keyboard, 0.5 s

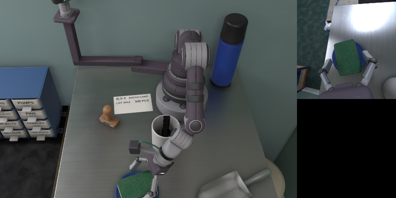R -26 736 344, -54 82 -20, -35 0 94, 82. Camera 788, 0 76 65, 100 0 0

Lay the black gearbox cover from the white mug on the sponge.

> d22 r46 w24 k7 e24 l10
